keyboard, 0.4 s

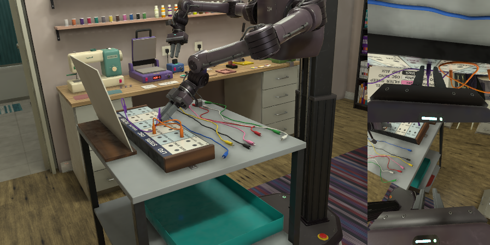R -68 285 1870, -21 83 -52, -84 11 53, 19. L -107 424 1273, -70 61 -38, 48 0 -88, 22. Base. Camera 491, -2 33 94, 100 6 0

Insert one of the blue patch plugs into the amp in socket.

R> d5 f4 s65 k1 e2 j2 L> d6 r7 w3
